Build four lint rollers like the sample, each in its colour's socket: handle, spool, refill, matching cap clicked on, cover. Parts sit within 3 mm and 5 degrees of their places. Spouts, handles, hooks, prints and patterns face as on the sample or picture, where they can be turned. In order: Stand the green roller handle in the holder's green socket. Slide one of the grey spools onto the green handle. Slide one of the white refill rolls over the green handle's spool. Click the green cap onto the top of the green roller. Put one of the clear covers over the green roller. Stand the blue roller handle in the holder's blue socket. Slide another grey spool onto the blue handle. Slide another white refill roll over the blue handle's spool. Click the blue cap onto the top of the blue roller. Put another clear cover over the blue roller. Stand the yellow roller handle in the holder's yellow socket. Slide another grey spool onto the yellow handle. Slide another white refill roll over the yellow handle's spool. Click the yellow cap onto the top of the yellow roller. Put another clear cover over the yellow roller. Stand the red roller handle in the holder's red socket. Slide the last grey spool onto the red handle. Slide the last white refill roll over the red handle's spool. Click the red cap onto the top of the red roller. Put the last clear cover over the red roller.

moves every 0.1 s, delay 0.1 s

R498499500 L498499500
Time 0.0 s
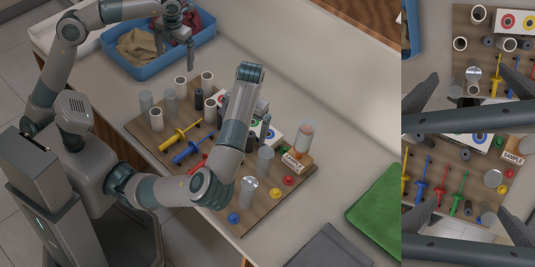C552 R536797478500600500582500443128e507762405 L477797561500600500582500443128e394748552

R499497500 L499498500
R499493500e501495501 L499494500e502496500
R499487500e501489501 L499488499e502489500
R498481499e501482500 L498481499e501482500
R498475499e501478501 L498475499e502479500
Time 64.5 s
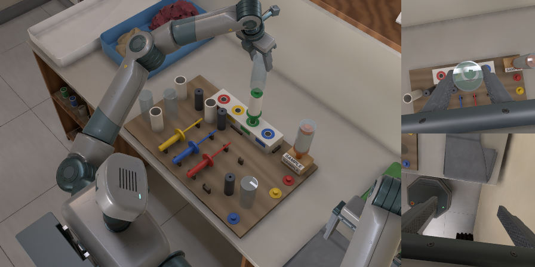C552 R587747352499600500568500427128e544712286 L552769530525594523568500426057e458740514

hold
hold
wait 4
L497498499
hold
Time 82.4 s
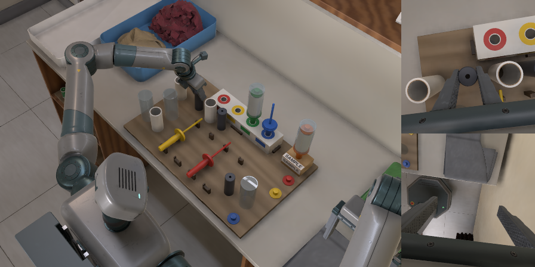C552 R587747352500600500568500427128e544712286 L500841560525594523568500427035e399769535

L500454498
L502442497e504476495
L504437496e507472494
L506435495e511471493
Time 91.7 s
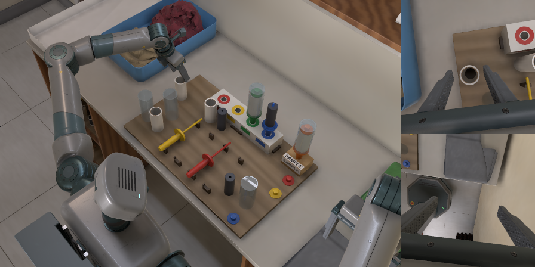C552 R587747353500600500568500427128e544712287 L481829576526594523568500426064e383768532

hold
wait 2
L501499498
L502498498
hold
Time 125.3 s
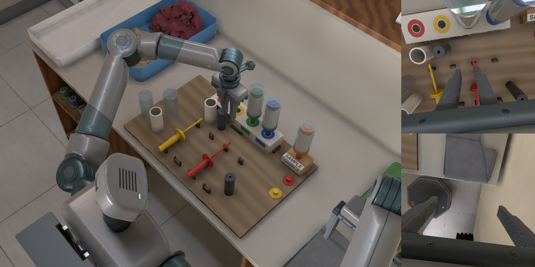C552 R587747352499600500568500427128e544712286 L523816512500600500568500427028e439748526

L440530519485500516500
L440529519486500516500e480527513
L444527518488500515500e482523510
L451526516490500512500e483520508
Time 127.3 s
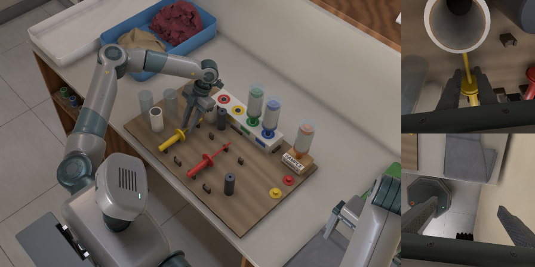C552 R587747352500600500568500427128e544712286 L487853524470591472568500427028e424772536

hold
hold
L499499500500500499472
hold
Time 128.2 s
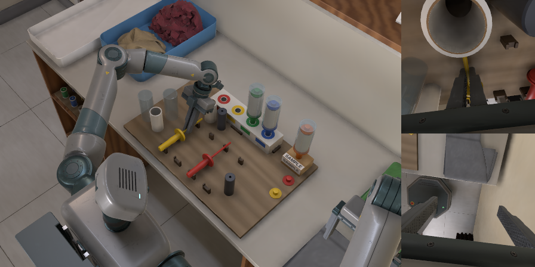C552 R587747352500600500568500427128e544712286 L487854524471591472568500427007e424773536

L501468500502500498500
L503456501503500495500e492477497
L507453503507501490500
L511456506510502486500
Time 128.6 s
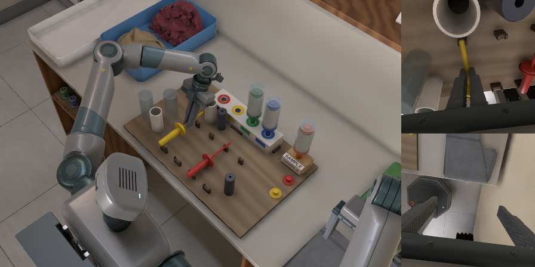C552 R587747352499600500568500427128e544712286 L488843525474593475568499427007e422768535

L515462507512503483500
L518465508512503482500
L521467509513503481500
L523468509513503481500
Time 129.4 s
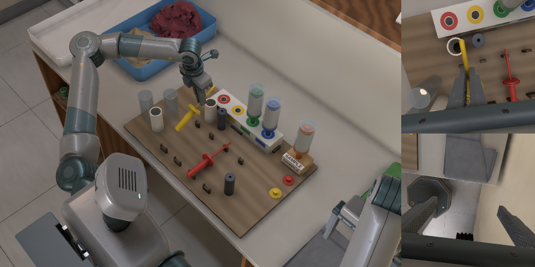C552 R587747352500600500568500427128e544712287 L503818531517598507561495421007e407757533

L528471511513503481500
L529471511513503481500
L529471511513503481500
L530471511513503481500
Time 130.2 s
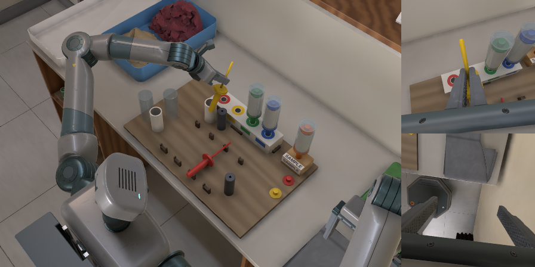C552 R587747352500600500568500427128e544712286 L525798540560573533552496415007e401757533

L533494512514503480500
L530506511514503481500
L522522507512503483500
L514531504509503487500
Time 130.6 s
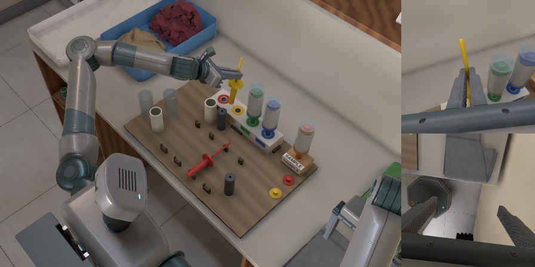C552 R587747352500600500568500427128e544712287 L537797544575551541549499413007e403763534

L506530501505502491500
L502522500
L499511500
L499504500
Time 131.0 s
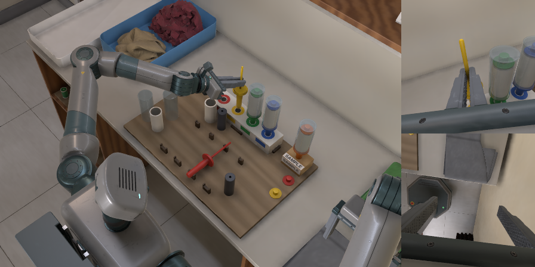C552 R587747353500600500568500427128e544712287 L540807545581540542546500411007e403775537

hold
hold
L499503499
L498507499
L498510499
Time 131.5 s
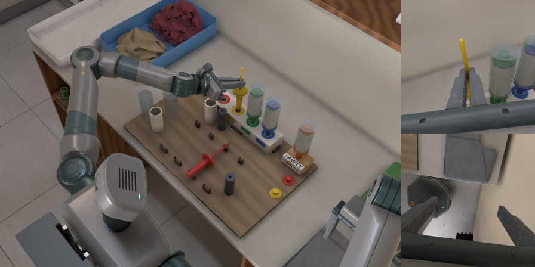C552 R587747352500600500568500427128e544712287 L540808545581540542547500411007e403776537

L498511500
L499511500
L499509500
L499505499
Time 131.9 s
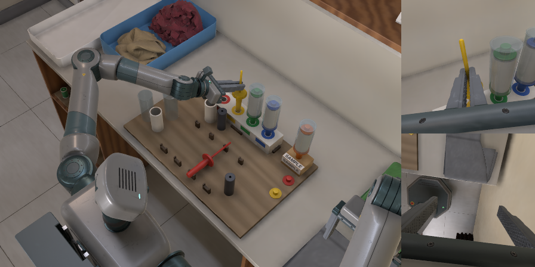C552 R587747352500600500568500427128e544712287 L540812545581540542547500411007e403778537

hold
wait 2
L499499500501500500500
hold
L499504499
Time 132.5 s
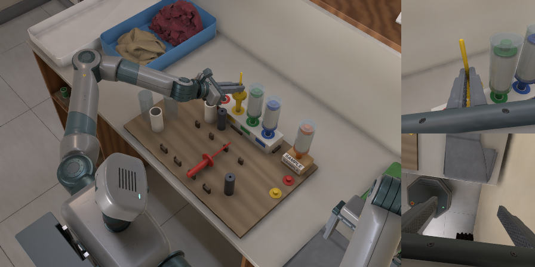C552 R587747352500600500568500427128e544712287 L540814545581540542547500411007e403779537

L499509499
L499516500
L499521500
L499519500e504509500
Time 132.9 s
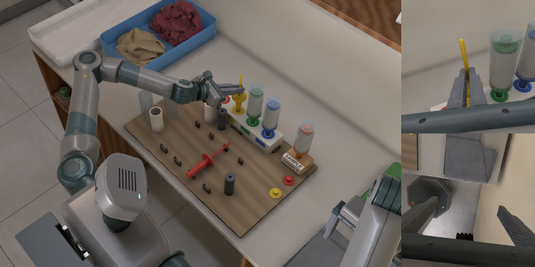C552 R587747352500600500568500427128e544712287 L540817545581540543547500412007e403781537

L499514500
hold
hold
hold
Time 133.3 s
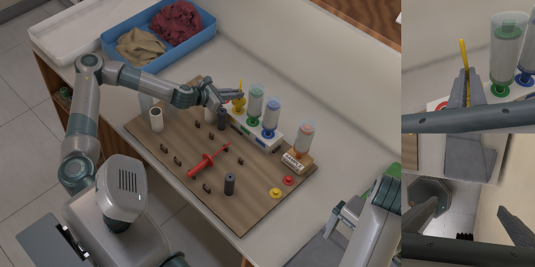C552 R587747352500600500568500427128e544713287 L540822545581540543546500411007e403784537

L499500500500500500517
hold
hold
L499499499
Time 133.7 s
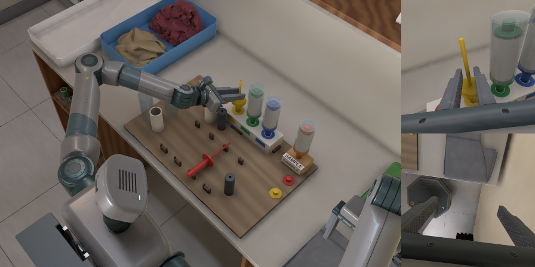C552 R587747352500600500568500427128e543713287 L540823545581540543546500411024e403784537

L498498499
L494497496
L487495493
L479493485
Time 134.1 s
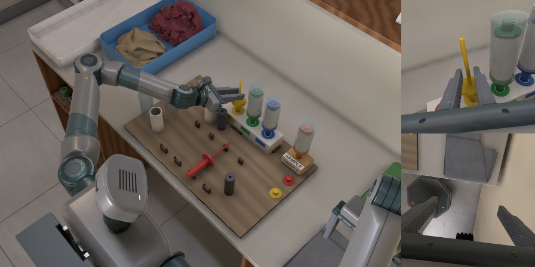C552 R587747352500600500568500427128e543713287 L538822545581540543547500411024e403784537

L473492477499499502500
L475495462496497506500
L482498449493496510529e519479500
L491502440490495514500e540472500
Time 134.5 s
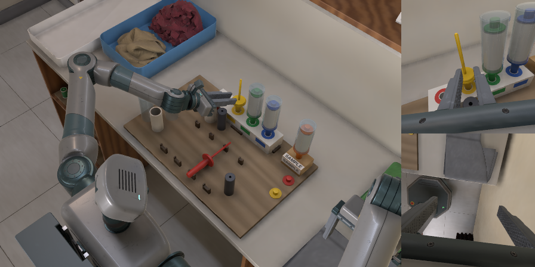C552 R587747352500600500568500427128e544713287 L530820535578545543548499412024e398782537

L496504436489494516500e554466498
L497505435488494518500
L497505434488494518500
L496505434488494518500
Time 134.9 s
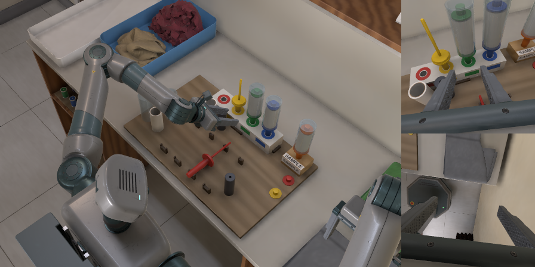C552 R587747352500600500568500427128e544713287 L529822513565564541555497416053e414772536

L496504433488493518500
L496504433488493518500
L497503433488494518500
L497503434488494517500e560480471
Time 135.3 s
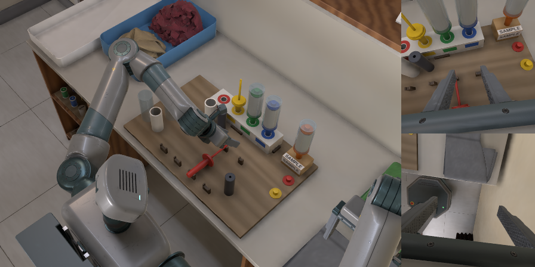C552 R587747352500600500568500427128e543713287 L528824489546582534562498422053e438761530

L496503436489494516500e555481469
L496504442491495513500
L497506452493497509500
L498509468
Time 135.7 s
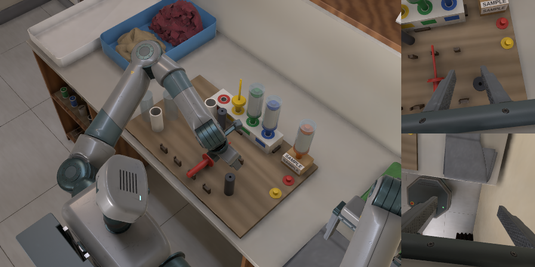C552 R587747352499600500568500427128e543713287 L527825466528593526568501426053e459754519

L498510483
L498508494
hold
L499500500500500500500
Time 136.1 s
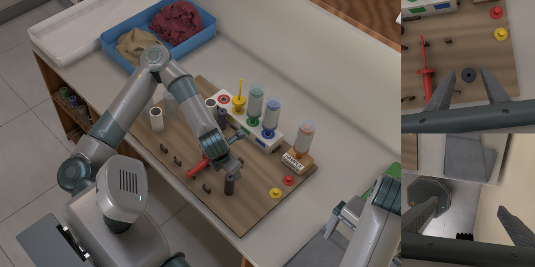C552 R587747352500600500568500427128e543713287 L527829460525594524568500427053e466755516

hold
hold
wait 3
L499499501
hold
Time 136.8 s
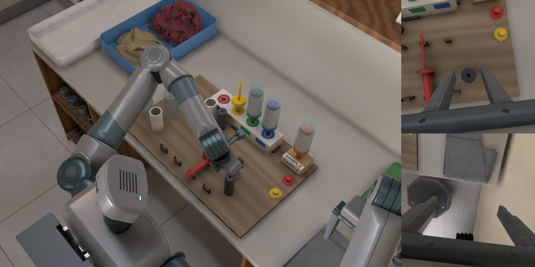C552 R587747352499600500568500427128e543713287 L527829460525594524568501427053e466755515

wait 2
L498504500
L497510500
L497519499499500500500
L498525499
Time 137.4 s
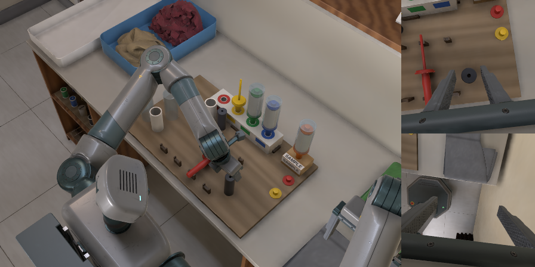C552 R587747352499600500568500427128e543713287 L527831460525594524568500427053e466756516

L498526500
L499522500
L498516500
L499510500
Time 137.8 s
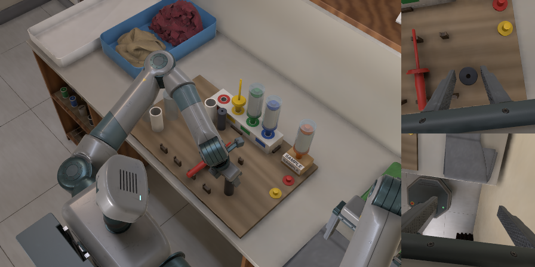C552 R587747352499600500568500427128e543713287 L527840460525594523568500427053e468762517

L498505500
hold
L499500500
hold
L499499500500500500478
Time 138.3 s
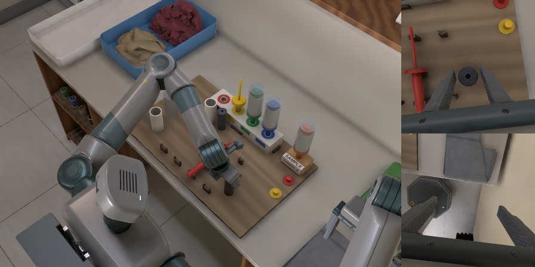C552 R587747352499600500568500427128e543713287 L527842460525594523568500427053e469764517

hold
hold
hold
L499495500
L499489500500500500495
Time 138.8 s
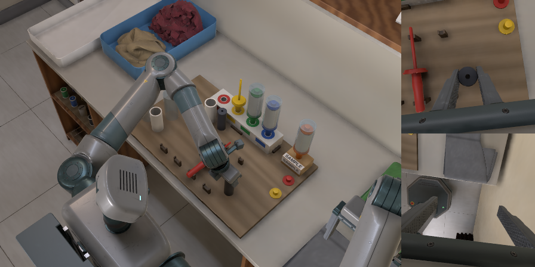C552 R587747352499600500568500427128e543713287 L527842460525594523568500427036e469764517

L498477504
L496464511
L495454523e470473509
L493451534
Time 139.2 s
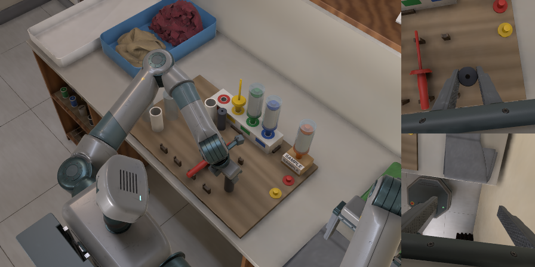C552 R587747352499600500568500427128e543713287 L527835462525594523568500427036e466760518

L492452542
L492453546
L494454548
L496455549
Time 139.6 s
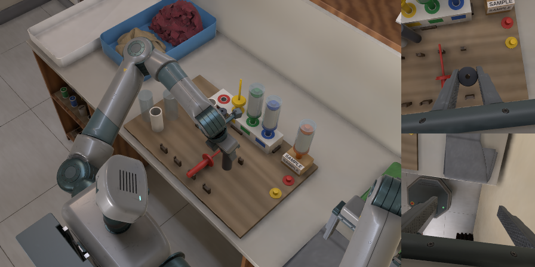C552 R587747352500600500568500427128e543713287 L524818475525594523568500427036e451752523

L499457551
L503459552e473492506
L506461553e480492503
L509462554501500499500e486493501
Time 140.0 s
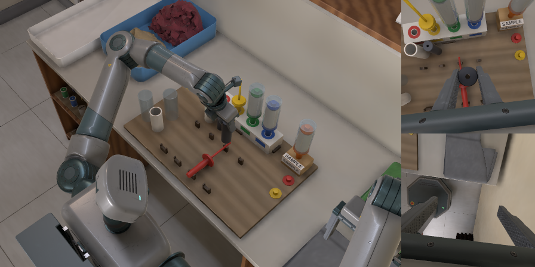C552 R587747352499600500568500427128e543713287 L524802494524594522568500427036e438749526

L511464554
L513465554
L515466554
L516466554
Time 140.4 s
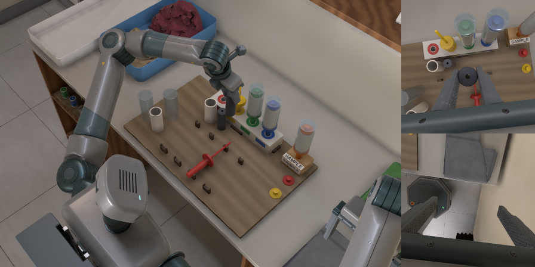C552 R587747352500600500568500427128e543713287 L528789513525594522568499427036e434747526

L517469554
L517472554
L515482550
L512496541
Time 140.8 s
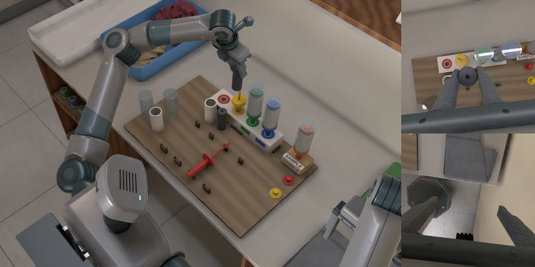C552 R587747352500600500568500427128e543713287 L534778533525594522568499427036e439745524

L508508528
L504513515
L501511505
hold
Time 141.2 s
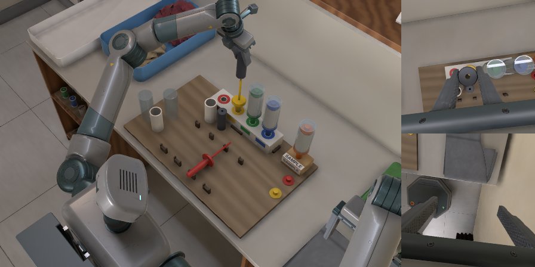C552 R587747352500600500568500427128e543713287 L538779545525594523568500427036e442747524

L499502499
hold
hold
hold
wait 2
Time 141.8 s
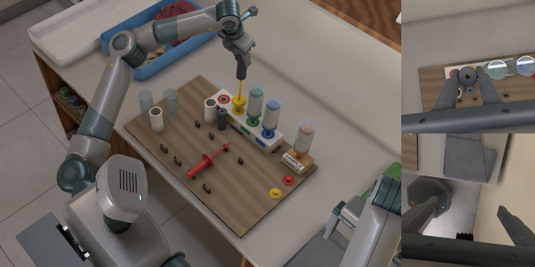C552 R587747352499600500568500427128e543713287 L538781545525594523568500427036e442748524

hold
L499501499
L499503500
L499505500
L499505501
L499508500
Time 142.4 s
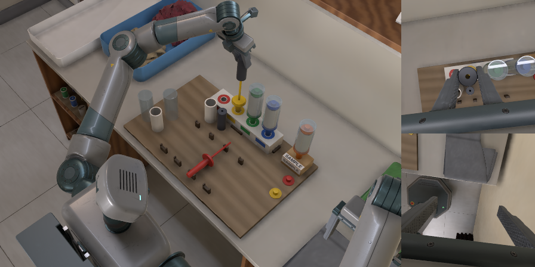C552 R587747352499600500568500427128e543713287 L539782545525594523568500427036e442749524

L498510500
L498511500e498503502
L498509500
L498505500
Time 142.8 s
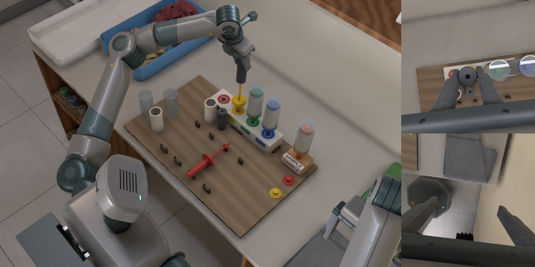C552 R587747352499600500568500427128e543713287 L539786545525594523568500427036e441750525

hold
L499500500
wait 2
L499504500
L498510500
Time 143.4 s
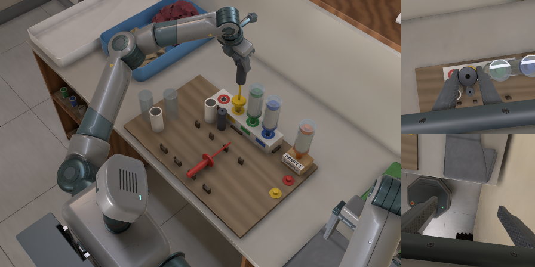C552 R587747352500600500568500427128e543713287 L539787545525594523568500427036e441750526

L498522500
L498532500
L499541499
L499544499
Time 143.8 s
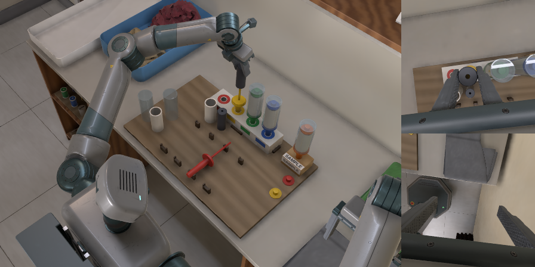C552 R587747352500600500568500427128e543713287 L538794545525594523568500427036e440754527

L498540500
L498532499
L498522500
L499514499
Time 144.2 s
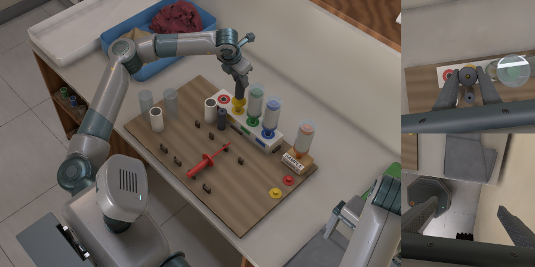C552 R587747352499600500568500427128e543713287 L538809545525594523568500427036e438761530

L499506500
L499502500
hold
hold
L499500500500500500510
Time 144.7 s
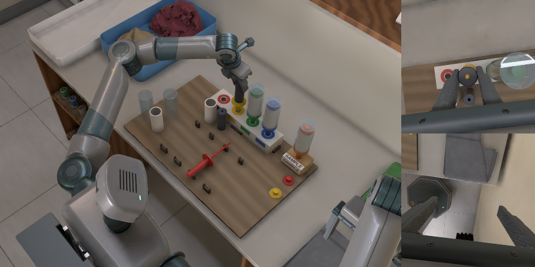C552 R587747352500600500568500427128e543713287 L538812545525594523568500427036e437763531

hold
hold
hold
L496497497
L492496493
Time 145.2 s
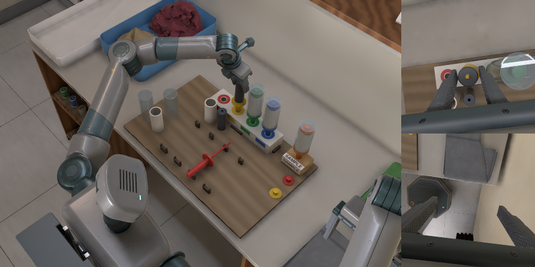C552 R587747352499600500568500427128e543713287 L539813545525594523568500427046e438763531

L484494487
L476492480
L471493479499496500500
L470497484498490501500
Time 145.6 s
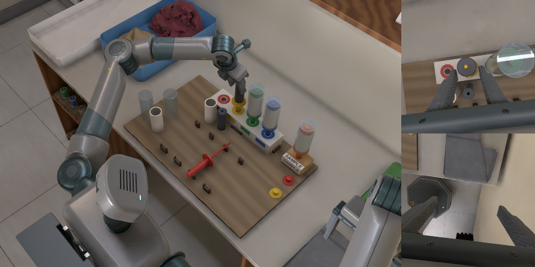C552 R587747352499600500568500427128e543713287 L534811541525594523568500427046e433763532

L472504492497484502500
L476509499496481502500e493498501
L479513504496479502518
L480514508496479502500
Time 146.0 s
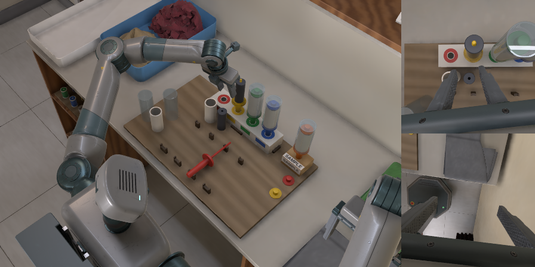C552 R587747352499600500568500427128e543713287 L524812537520595525579499439046e428762533

L481515509497479502500
L482515510497479502500
L483515510497479502500
L484515510497479501500
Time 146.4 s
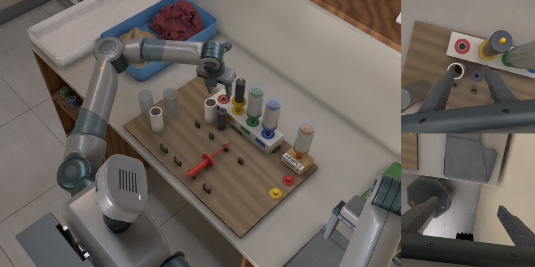C552 R587747352500600500568500427128e543713287 L518818540511596525593499462064e426763533

L484516510497480501500
L484518510497480501500
L486519508497484501500
L491517505498490501500
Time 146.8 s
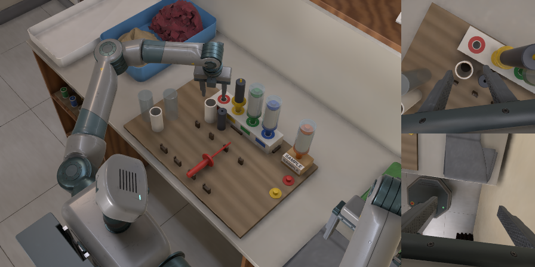C552 R587747352500600500568500427128e543713287 L512824544504597522599499487064e425766534

L495512502
hold
hold
hold
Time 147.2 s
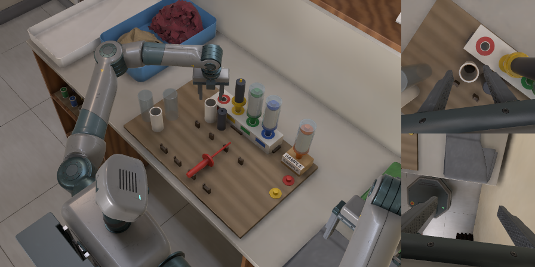C552 R587747352500600500568500427128e543713287 L510829545501598521600500496064e425768535

L500504499
L500511500
L500521500
L499528500
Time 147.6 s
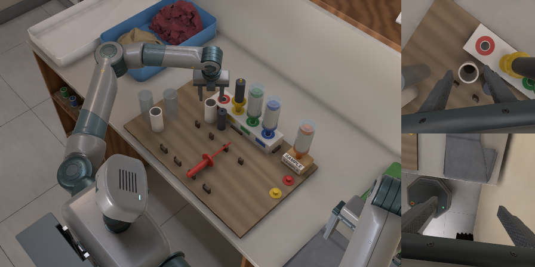C552 R587747352500600500568500427128e543713287 L510831545501598521600500496064e425769535

L499528500e500512502
L499525500e501508501
L499517499e501508501
L499511499e501507501
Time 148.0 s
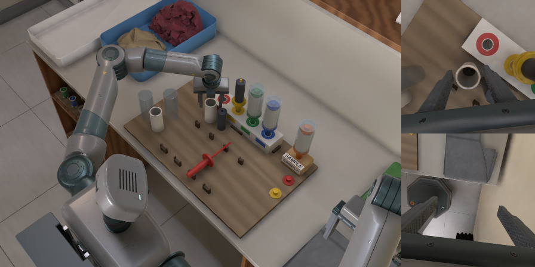C552 R587747352500600500568500427128e543713287 L510841545501598521600500496064e425773535

L499506499e503503500
Le501502500
hold
hold
